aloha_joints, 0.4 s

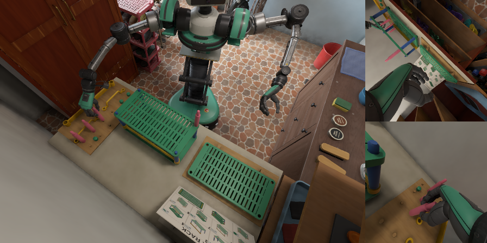R joints 87 59 -78 57 82 -53 4, 656 -491 938, 1 0 -100, 100 -9 1, 15, tips 15 29 124, 25 59 125, 6 59 125, -10 41 57, -21 41 52. L joints 65 115 -77 123 4 6 -13, 478 459 1013, 91 37 -19, -29 90 33, 34, tips 15 -23 125, 21 -71 125, 4 -71 125, -12 -72 122, -27 -74 109. Torso joints 241. Base. Camera 1047 101 1820, -45 -10 -89, -22 97 1
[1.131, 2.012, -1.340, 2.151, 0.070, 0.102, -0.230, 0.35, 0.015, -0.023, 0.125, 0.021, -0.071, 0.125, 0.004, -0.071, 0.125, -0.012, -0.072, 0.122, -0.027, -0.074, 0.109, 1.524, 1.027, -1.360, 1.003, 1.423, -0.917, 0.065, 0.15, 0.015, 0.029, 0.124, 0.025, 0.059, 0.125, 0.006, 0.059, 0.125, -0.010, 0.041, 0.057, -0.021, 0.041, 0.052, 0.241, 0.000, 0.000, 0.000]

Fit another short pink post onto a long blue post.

[1.132, 2.012, -1.342, 2.151, 0.070, 0.102, -0.230, 0.35, 0.015, -0.023, 0.125, 0.021, -0.072, 0.125, 0.004, -0.071, 0.125, -0.012, -0.071, 0.122, -0.027, -0.074, 0.109, 1.668, 1.164, -1.386, 1.328, 1.404, -1.073, 0.201, 0.00, 0.018, 0.050, 0.117, 0.022, 0.048, 0.121, 0.005, 0.050, 0.121, -0.010, 0.043, 0.056, -0.021, 0.041, 0.051, 0.241, 0.000, 0.000, 0.000]
